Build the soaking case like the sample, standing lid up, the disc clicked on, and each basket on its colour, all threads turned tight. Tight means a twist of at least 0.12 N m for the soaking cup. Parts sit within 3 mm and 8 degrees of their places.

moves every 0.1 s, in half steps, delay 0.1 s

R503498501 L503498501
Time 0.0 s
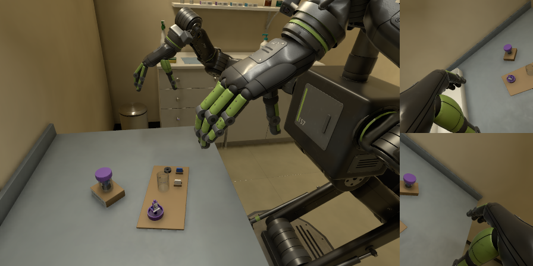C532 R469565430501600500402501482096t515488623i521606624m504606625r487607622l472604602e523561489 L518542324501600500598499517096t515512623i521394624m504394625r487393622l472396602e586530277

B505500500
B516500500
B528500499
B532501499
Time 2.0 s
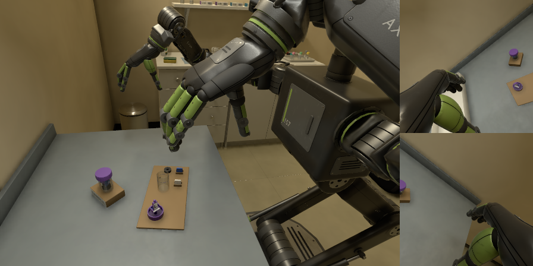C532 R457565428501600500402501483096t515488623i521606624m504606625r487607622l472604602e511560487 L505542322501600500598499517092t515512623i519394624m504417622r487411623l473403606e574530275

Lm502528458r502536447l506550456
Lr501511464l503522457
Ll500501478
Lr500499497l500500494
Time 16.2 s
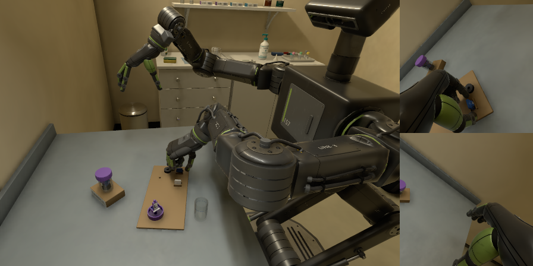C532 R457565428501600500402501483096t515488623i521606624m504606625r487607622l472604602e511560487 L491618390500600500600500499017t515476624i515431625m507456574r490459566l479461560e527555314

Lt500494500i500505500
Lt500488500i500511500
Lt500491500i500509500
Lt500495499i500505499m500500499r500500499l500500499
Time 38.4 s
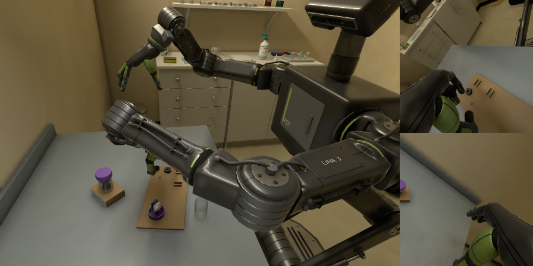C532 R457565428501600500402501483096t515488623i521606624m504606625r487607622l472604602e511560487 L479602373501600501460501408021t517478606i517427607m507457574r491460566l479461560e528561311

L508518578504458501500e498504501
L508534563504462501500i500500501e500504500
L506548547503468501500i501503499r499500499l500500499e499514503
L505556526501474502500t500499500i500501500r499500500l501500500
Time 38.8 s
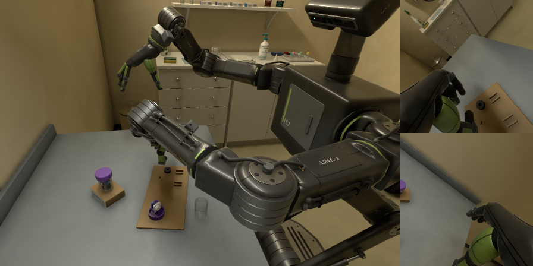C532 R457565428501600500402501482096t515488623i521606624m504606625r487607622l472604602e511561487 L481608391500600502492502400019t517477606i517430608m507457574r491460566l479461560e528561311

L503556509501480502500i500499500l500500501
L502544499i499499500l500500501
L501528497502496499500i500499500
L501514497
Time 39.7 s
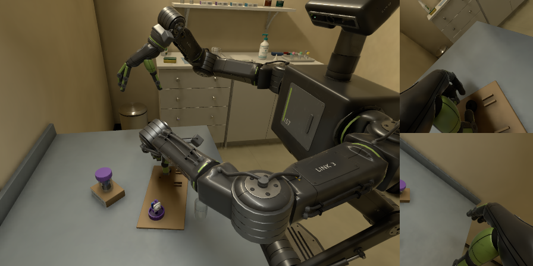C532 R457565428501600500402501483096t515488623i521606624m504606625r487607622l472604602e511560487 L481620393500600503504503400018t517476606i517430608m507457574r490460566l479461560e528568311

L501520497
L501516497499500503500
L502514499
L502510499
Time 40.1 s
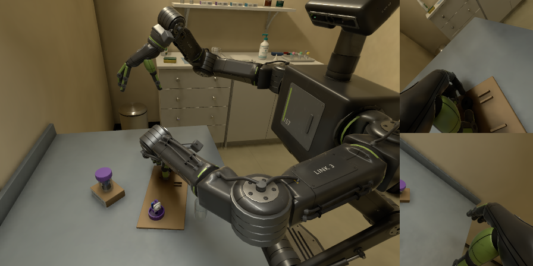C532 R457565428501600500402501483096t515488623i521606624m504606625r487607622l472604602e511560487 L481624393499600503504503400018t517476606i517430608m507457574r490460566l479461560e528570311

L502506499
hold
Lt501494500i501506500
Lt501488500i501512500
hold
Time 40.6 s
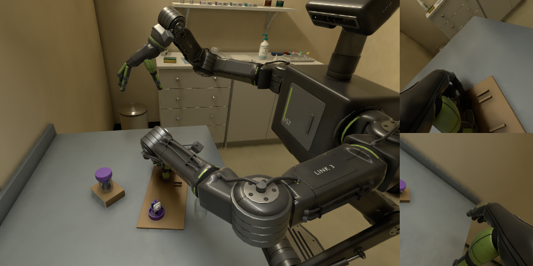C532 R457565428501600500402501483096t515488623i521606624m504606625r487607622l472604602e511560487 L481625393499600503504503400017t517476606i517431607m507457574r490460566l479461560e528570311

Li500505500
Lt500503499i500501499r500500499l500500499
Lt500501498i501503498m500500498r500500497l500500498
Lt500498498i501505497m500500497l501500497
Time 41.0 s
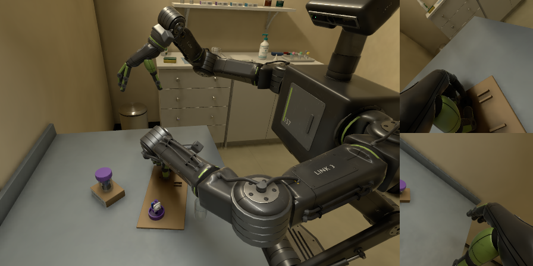C532 R457565428501600500402501483096t515488623i521606624m504606625r487607622l472604602e511560487 L481625393499600503504503400009t517470607i518437608m507457574r490460566l478461560e528570311

Lm500500497r500500497l501499497
Lt501496499i501506498m500500497r500500497
Lt500496499i501507498m500500497r500500497l501499498
hold
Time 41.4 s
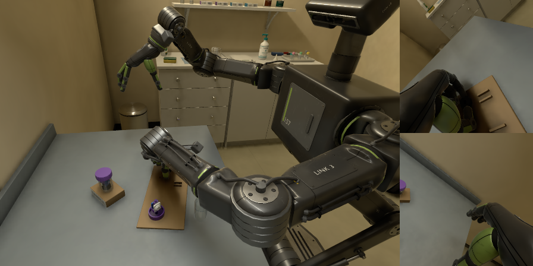C532 R457565428501600500402501482096t515488623i521606624m504606625r487607622l472604602e511560487 L481625393499600503504503400009t517470606i518437607m507457570r490460562l479460556e528570311

L504500499m500500497r500499497l500500498
L504488499
L504470499500498500500m500500497r500499497l500500498e499480496
L502442499502490499500e499462492
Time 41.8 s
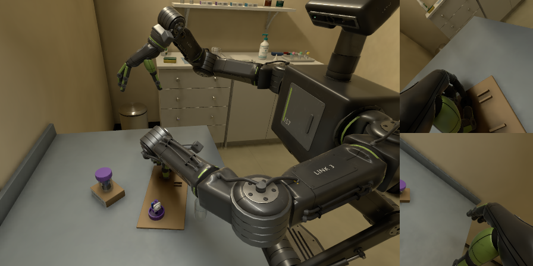C532 R457565428501600500402501483096t515488623i521606624m504606625r487607622l472604602e511560487 L481625393499600502504502400009t517470606i518437608m507457567r490459559l479460554e528570311

L502426495502482499500m500500497r500499498l500499498e506452481
L502422476500472500500
L500434451500462500500
L497458427500456500500m500498499r500499499l500499499
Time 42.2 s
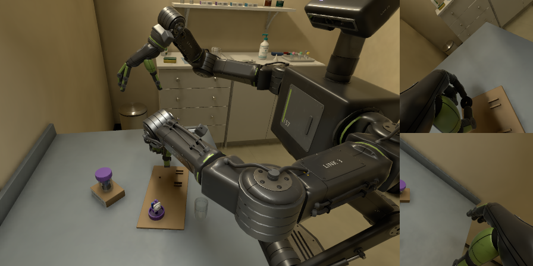C532 R457565428501600500402501483096t515488623i521606624m504606625r487607622l472604602e511561487 L481611391499600502517503402009t517470606i518437608m507456563r490459557l478459552e530560306

L497486408500454500500
L496498399502452499500e554480430
L497498401502454499500e553482439
L498498405500458500500e550486448
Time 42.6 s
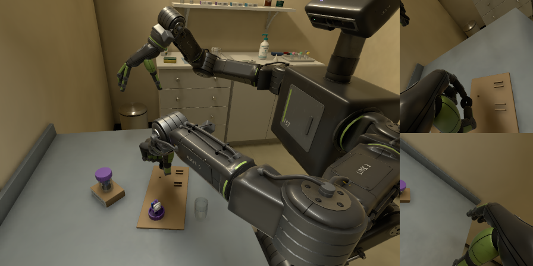C532 R457565428501600500402501482096t515488623i521606624m504606625r487607622l472604602e511561487 L480606372498600502550503413009t517470606i518437608m507455562r490458556l478458551e540554292

L498500410500464500500e546494456
L497502425500472500500e539500465
L500510445497482499500e526502478
L500516470498490501500
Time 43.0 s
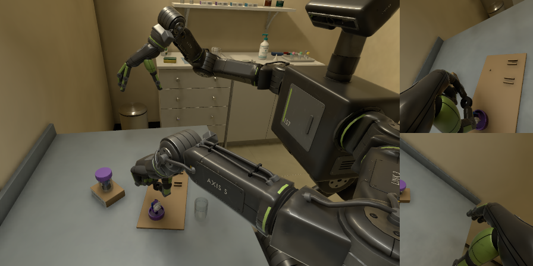C532 R457565428501600500402501483096t515488623i521606624m504606625r487607622l472604602e511560487 L479606354498600502571503430009t517470606i518437608m507455562r490458556l478458551e550552282

L500518489500496500500
L501512497
hold
hold
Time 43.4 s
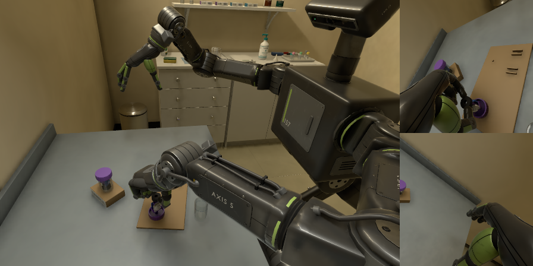C532 R457565428501600500402501483096t515488623i521606624m504606625r487607622l472604602e511561487 L478610349498600502575503433009t517470606i518437608m507455562r490458556l478458551e552554280

L503498501
hold
L501498502498500501500
L501498502
L501502502
L503504501
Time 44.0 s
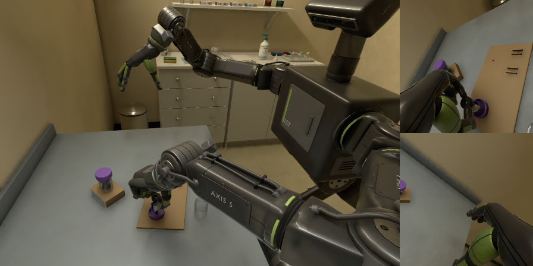C532 R457565428501600500402501482096t515488623i521606624m504606625r487607622l472604602e511561487 L478610349498600501574502433009t517470606i518437608m507455562r490458556l478458551e552554280

L503506501
L502506499
L502508499
L502508499499500498500
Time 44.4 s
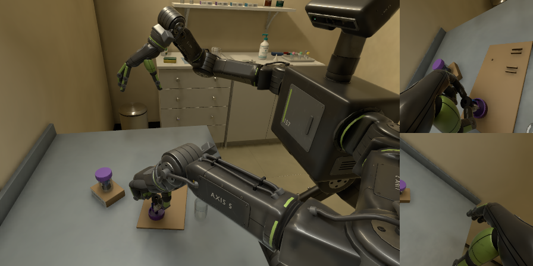C532 R457565428501600500402501483096t515488623i521606624m504606625r487607622l472604602e511561487 L478612350498600501574502433009t517470606i518437608m507455562r490458556l478458551e552554280

hold
L503496501500500500500
hold
L502494499
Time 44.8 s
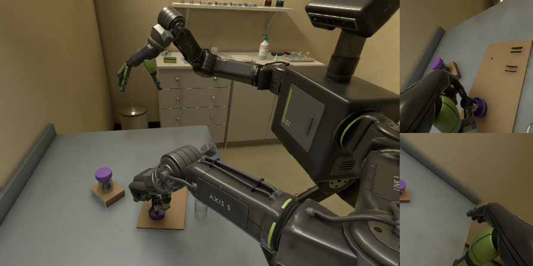C532 R457565428501600500402501483096t515488623i521606624m504606625r487607622l472604602e511561487 L478612350498600501574502433009t517470606i518437608m507455562r490458556l478458551e552555281

hold
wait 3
L503500501
L503504501
L503504501
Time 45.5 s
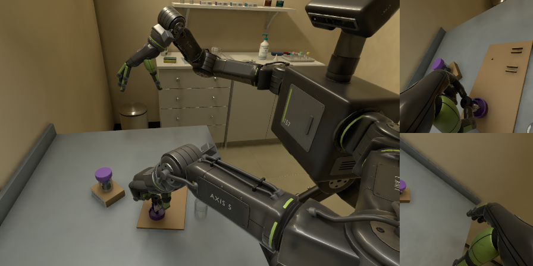C532 R457565428501600500402501483096t515488623i521606624m504606625r487607622l472604602e511561487 L478612349498600501575502433009t517470606i518437608m507455562r490458556l478458551e552555281

L503502501
hold
hold
L502500499t500498498i501505498
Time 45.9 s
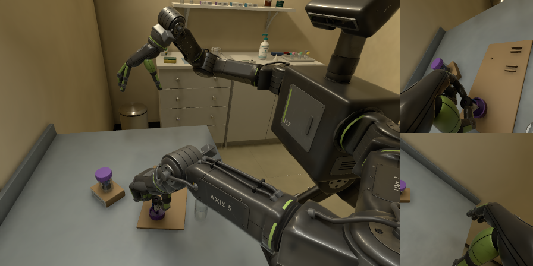C532 R457565428501600500402501483096t515488623i521606624m504606625r487607622l472604602e511561487 L478613350498600501575502433009t517470606i518437608m507455562r490458556l478458551e552555281

Lt500499500i500501500
Lt500502500i500498500
Lt500505501i500496500
hold
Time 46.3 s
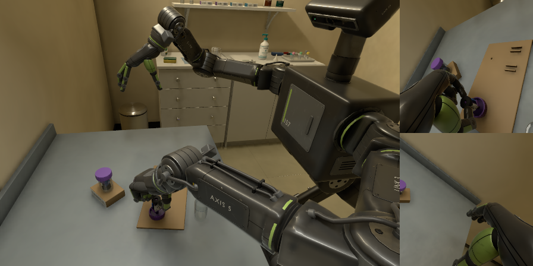C532 R457565428501600500402501483096t515488623i521606624m504606625r487607622l472604602e511561487 L478613350498600501574502433011t517471607i518436608m507455562r490458556l478458551e552555281

Lt499502500i499497500m500500501r500500501l500500501
Lm500501505r500500503l501502504
Lt500500499m500502507r500501504l500501503
L503494501m500502508r500502507l501502505
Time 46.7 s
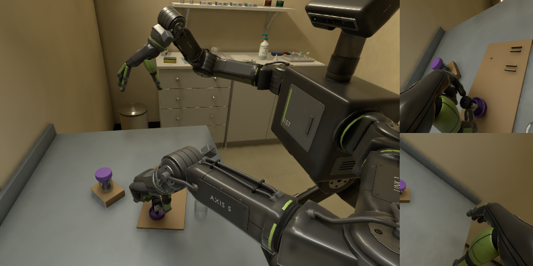C532 R457565428501600500402501483096t515488623i521606624m504606625r487607622l472604602e511561487 L478613349498600501574502433016t517475607i517432608m507455563r490458557l478458551e552555281

L503488501m500500506r500501505l500500503
L500484500t501495500i501505500m499500505r500501505l501501505
L498486501
L498490501t500496500m500500501
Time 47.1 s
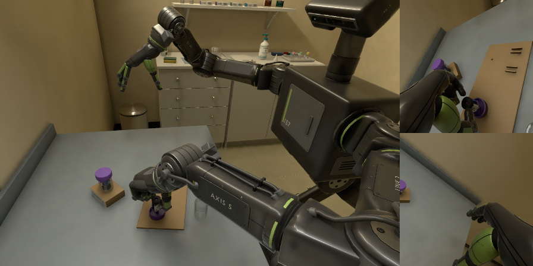C532 R457565428501600500402501482096t515488623i521606624m504606625r487607622l472604602e511561487 L478612350498600501574502433015t517474606i517432608m507456572r490459564l478460557e552554280

Lt500498500
Lt500501500
Lt500501499i500504498m500500499r500500499l500500499
Lt500497500i500505500m499500500r500499500l500501500
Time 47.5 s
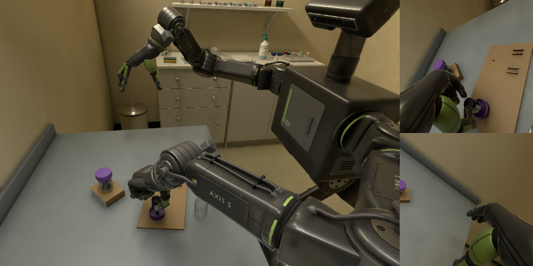C532 R457565428501600500402501483096t515488623i521606624m504606625r487607622l472604602e511561487 L478611350498600501574502433009t518470606i518437608m506457574r490460566l479461560e552554281

Ll500501500
Lt500496501i501504501m500500501r500500501l500500501
Lt500497500i501505500l500499500
Lt500497500i501505500
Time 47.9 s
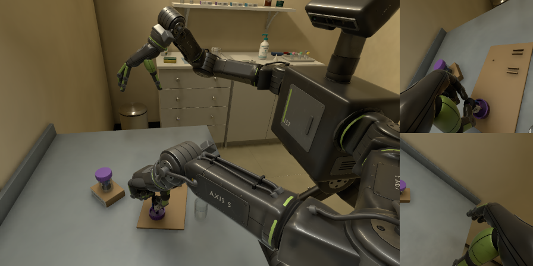C532 R457565428501600500402501483096t515488623i521606624m504606625r487607622l472604602e511561487 L478611350498600501574502433002t518466607i519442608m506457574r490460566l479461560e552554281

Lt500497500i500505500
Lt500497500i500504500
Lt500497500
Lt499497499
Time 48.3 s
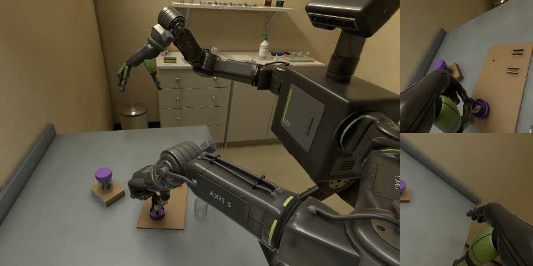C532 R457565428501600500402501483096t515488623i521606624m504606625r487607622l472604602e511561487 L478611350498600501574502433000t518462607i519448608m506457574r490460566l478461560e552554281

Lt500496499i500501499
L502504499t500495500
L502510499t500500499i500502499
L504516499t500499498i500503498m500500498r500500498l501500498
L506522498499500498500t501497498i501505498m500500497r500500497
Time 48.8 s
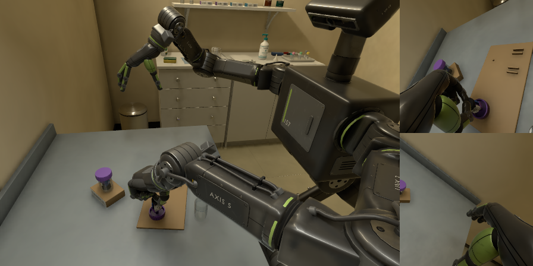C532 R457565428501600500402501483096t515488623i521606624m504606625r487607622l472604602e511561487 L478611350497600501574503433000t517460606i519449607m506457574r490460566l478461560e552554281

L508524497t501494497i501506497m500500497l501500497
L507524495m500500497r500500497
L507524495m500500497r500500497l500500498
Lm500500497r500500497l500500498
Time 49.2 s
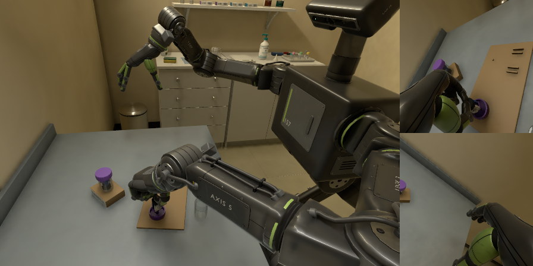C532 R457565428501600500402501483096t515488623i521606624m504606625r487607622l472604602e511561486 L478612350497600502574504433000t517460604i520449606m506457570r490460562l479461556e552555281

L506516498
L504508499t501495499m500500497r500500497l500499498
L504498499
L502490499m500500498l500500498
L502488499t500498499i500501499m499500500l501500500
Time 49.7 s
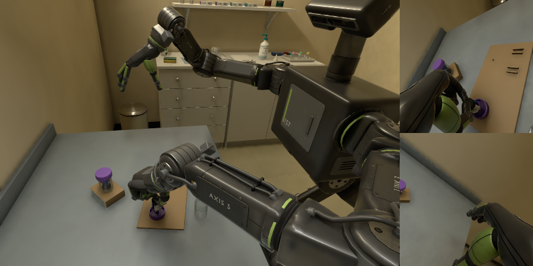C532 R457565428501600500402501483096t515488623i521606624m504606625r487607622l472604602e511561486 L478611350498600501575502433000t517460605i519450606m507456566r491460559l479460553e551555281

Lt501500500i500498500m500499503r500500502l500500502
Lt500513501i498483501m500500505r499499505l500501506
L503496501t499514500i497481501m500500503r500500505
Lt499514500i498485500m500500502r500501503l500501504
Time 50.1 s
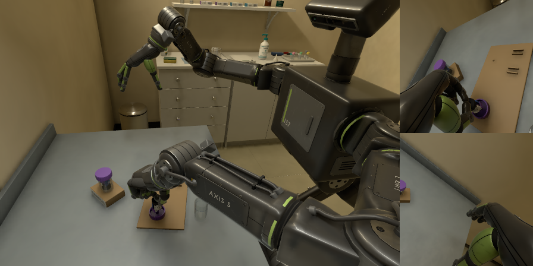C532 R457565428501600500402501482096t515488623i521606624m504606625r487607622l472604602e511561487 L478610350498600501574502433000t518463606i519444607m506456569r490460561l479460556e551554281

Li499494500m500500504r500500502
Lr500500502
Lm500500503
hold
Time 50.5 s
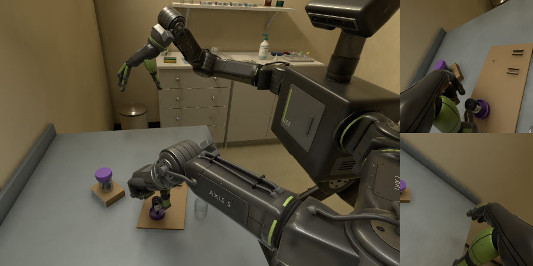C532 R457565428501600500402501482096t515488623i521606624m504606625r487607622l472604602e511561487 L478610350498600501574502433019t517477606i517430608m506457573r490460565l478461559e551554281

hold
L504506499t500499501
L506514500501500502500
L506518500t500499500
L504516499
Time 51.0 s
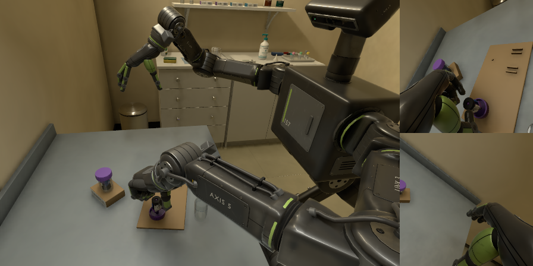C532 R457565428501600500402501483096t515488623i521606624m504606625r487607622l472604602e511561487 L478612350498600501574502433019t517476607i517430608m506456574r490460566l479461559e552555280

L504508499
hold
hold
Lt501495500i501506500
